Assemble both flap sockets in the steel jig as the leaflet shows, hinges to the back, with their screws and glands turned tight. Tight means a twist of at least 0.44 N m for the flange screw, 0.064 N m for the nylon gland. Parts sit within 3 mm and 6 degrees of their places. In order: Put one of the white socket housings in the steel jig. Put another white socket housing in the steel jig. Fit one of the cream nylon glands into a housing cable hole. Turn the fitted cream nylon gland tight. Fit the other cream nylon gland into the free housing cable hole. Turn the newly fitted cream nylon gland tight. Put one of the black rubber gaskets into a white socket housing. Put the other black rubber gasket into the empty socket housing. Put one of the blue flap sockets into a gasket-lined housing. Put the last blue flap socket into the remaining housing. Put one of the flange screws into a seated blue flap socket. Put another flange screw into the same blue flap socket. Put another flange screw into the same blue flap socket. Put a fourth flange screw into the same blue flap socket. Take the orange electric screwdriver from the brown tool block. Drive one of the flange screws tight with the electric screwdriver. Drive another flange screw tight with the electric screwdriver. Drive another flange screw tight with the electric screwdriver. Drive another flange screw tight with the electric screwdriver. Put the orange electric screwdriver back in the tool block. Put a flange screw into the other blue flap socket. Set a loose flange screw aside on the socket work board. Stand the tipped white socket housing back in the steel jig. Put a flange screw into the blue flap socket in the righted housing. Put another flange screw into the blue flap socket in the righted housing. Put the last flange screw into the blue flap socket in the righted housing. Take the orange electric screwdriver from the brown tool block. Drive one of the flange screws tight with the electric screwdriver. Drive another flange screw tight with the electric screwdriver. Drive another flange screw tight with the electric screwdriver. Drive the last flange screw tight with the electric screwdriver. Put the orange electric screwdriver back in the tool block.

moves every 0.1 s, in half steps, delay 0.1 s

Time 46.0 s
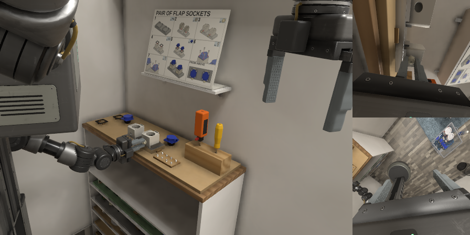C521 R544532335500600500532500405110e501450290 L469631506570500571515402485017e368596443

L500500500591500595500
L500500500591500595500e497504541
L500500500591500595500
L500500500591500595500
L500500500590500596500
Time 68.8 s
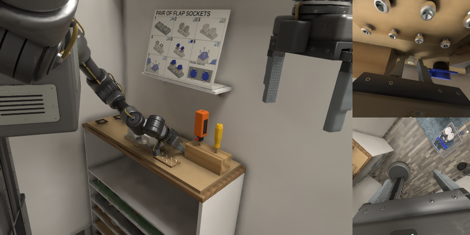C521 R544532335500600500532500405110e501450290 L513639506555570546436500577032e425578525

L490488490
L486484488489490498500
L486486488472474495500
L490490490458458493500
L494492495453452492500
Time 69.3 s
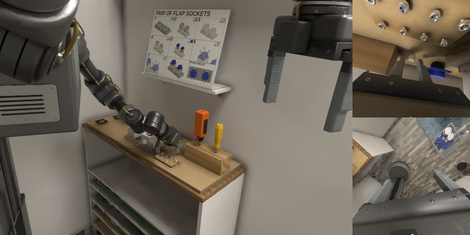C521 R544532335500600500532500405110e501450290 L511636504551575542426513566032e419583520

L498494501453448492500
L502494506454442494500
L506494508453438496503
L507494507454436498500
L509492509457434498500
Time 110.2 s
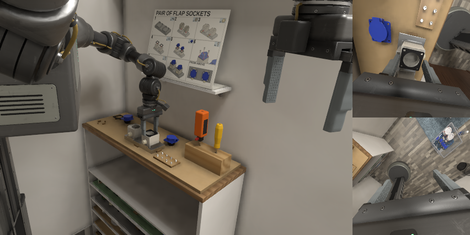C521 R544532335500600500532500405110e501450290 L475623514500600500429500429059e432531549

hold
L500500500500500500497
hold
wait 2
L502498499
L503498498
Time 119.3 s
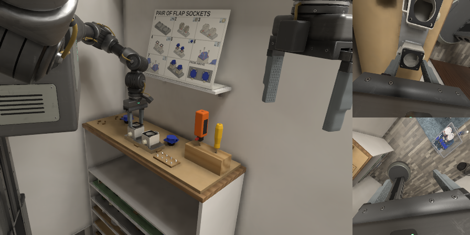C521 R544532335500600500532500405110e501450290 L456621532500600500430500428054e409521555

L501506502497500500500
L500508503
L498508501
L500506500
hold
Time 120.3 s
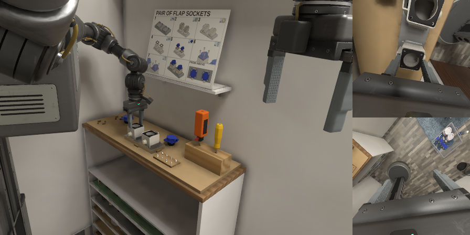C521 R544532335500600500532500405110e501450290 L456623533500600499430500428054e408522555

hold
L500504500
L502504499500500500512
hold
hold
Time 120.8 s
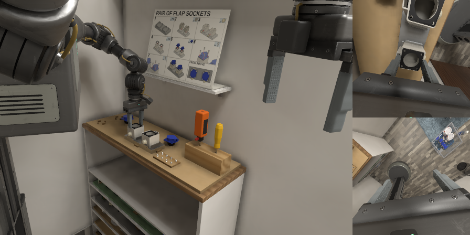C521 R544532335500600500532500405110e501450290 L456623533500600499430500428054e409522555

hold
hold
L499498498
hold
hold
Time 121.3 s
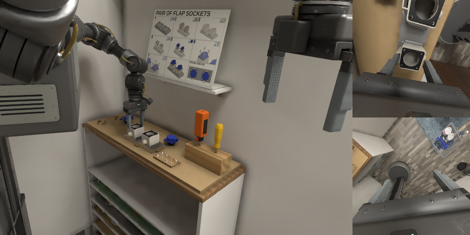C521 R544532335500600500532500405110e501450290 L456624533500600499430500428066e409522555

hold
L500490500
L503478500502504499500
L510464500507522493500
L522456497512542486500
L540468491519558482500
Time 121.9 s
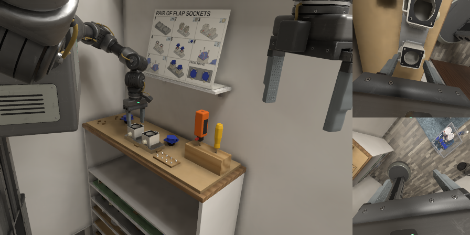C521 R544532335500600500532500405110e501450290 L457619533503600502424504435066e407520556

L561486486523566481510
L581502482526570482500
L594508480527568483500e566516490
L604512478531568485500
L608512475535566487500
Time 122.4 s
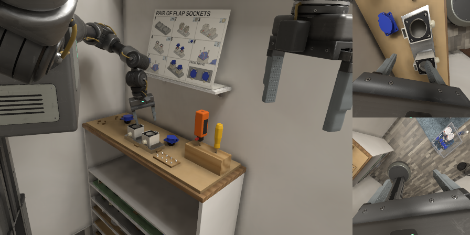C521 R544532335500600500532500405110e501450290 L471617529521597513405523480076e414522555

L602512474536564489500
L593510476539564489500
L579516483543562492500
L562524488544558493500e542528483
L540532491538548495500
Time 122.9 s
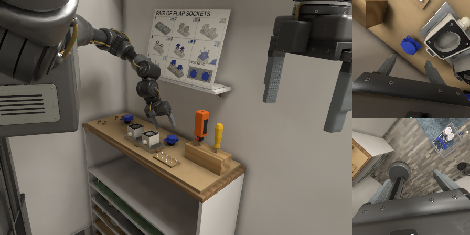C521 R544532335500600500532500405110e501450290 L496620523542587527415527545076e434530549

L522534497529536496500
L506524501516520498500
hold
hold
hold
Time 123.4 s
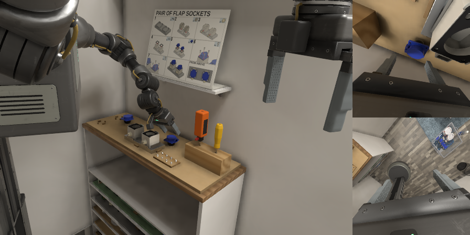C521 R544532335500600500532500405110e501450290 L501626522549581532428518566076e434533548

hold
Le490510500
Le471530501
Le457546498
L498500501e453550496
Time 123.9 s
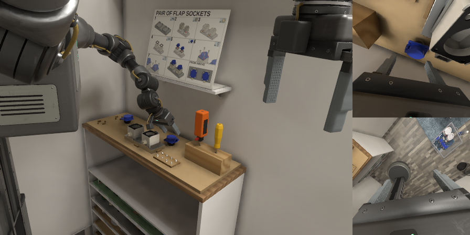C521 R544532335500600500532500405110e501450290 L501626522549581531427519566076e432535548

Le455552492
Le457550491
Le459550490
Le461550486
Le463552482
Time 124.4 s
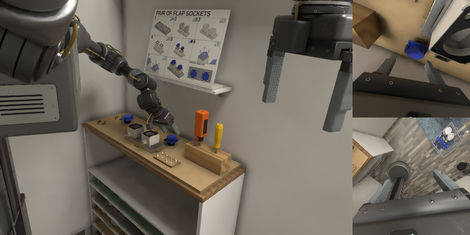C521 R544532335500600500532500405110e501450290 L501626522549581531427519566076e422547547

Le463552479
Le463554475
Le464558469
Le466560465
Le468560462
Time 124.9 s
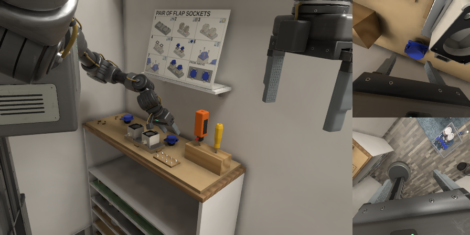C521 R544532335500600500532500405110e501450290 L500626522549581531427519566076e413560541

Le469562456
Le470564450
Le472566444
Le475566437
Le480566431
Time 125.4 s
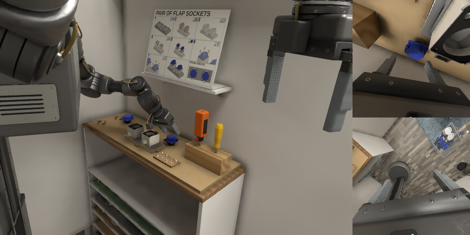C521 R544532335500600500532500405110e501450290 L500626522550581531428519566076e406575530

Le484564426
Le488562420
Le493558417
Le496554415
Le500546417
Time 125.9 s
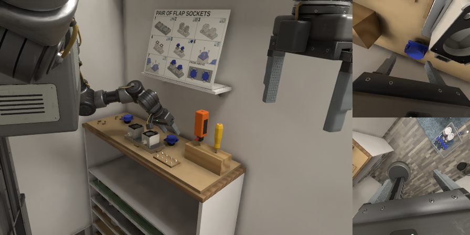C521 R544532335500600500532500405110e501450290 L500626522550581531428519566076e402590512

Le503542417
Le503528439
hold
hold
hold
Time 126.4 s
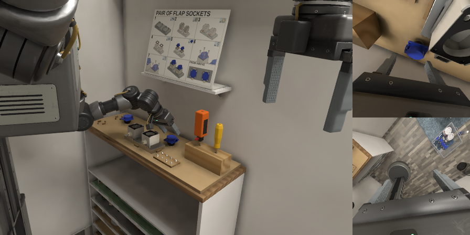C521 R544532335500600500532500405110e501450290 L500626522549581531427519566076e403599495

hold
hold
Le501506487
Le503514463
Le507520444
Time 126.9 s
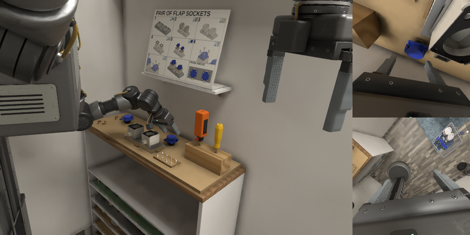C521 R544532335500600500532500405110e501450290 L501626522550581531427519566076e403600492

Le508520438
Le508516443
Le507514448
Le506510457
hold
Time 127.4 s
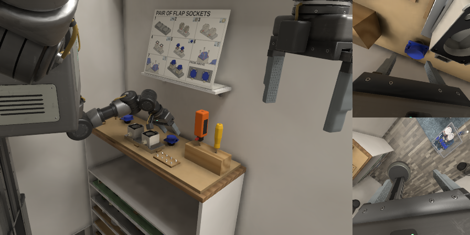C521 R544532335500600500532500405110e501450290 L501626522550581531428519566076e406603480

hold
hold
L499514506488498518500
L499528506475498537500
L503536500466500549500
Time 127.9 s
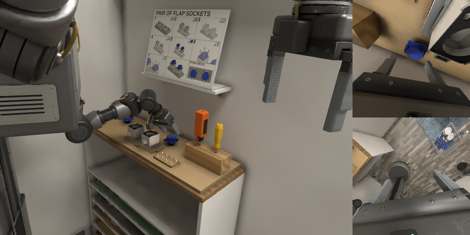C521 R544532335500600500532500405110e501450290 L500626523547583530426517565076e409604475

L503534498467500550500
L502528499469500546500
L497522502474500540500
L495516503481500528500
L497510502488500521500
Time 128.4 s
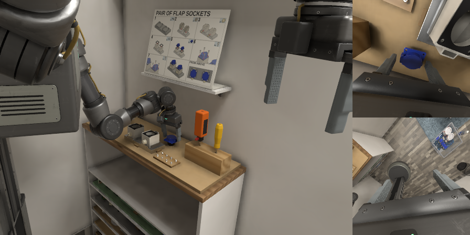C521 R544532335500600500532500405110e501450290 L501634523512599507422505563076e438598473

L502504499492500513500
L502502499494500509500
hold
L498502501500500503460
L498500501500500500460
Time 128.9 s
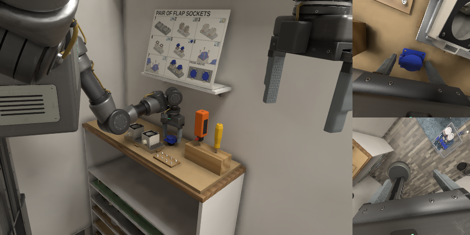C521 R544532335500600500532500405110e501450290 L501636523500600500422500562076e443595477

L498500501500500500460
L499500498500500500460
L500500500500500500490
L500500500500500500490
L500498500500500500490
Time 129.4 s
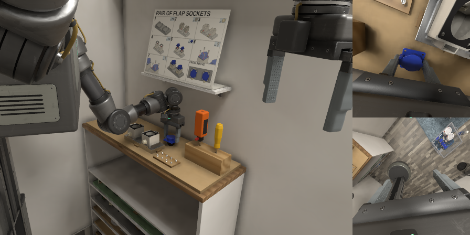C521 R544532335500600500532500405110e501450290 L500636523500600500422500562059e443595477

L500492500
L500486500502500496500
L507486503517500478500
L508484504532500458500
L502468499540500442500
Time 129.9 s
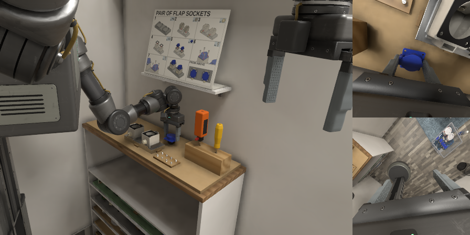C521 R544532335500600500532500405110e501450290 L501634524505600503422502562059e442596476

L490446497540500435500
L490446497533500442500
L494462499526500457500e366514539
L502484499514502478500e409504548
hold
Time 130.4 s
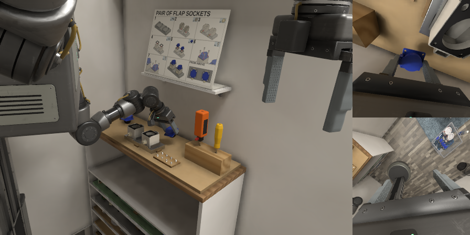C521 R544532335500600500532500405110e501450290 L500624523548582531426518565059e408604476

L503500500500500497500
hold
hold
hold
hold
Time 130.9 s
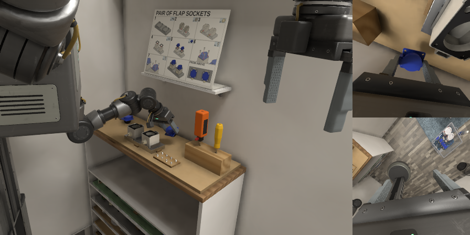C521 R544532335500600500532500405110e501450290 L500624523549581532427519565059e407604477

hold
L500500503
hold
hold
hold
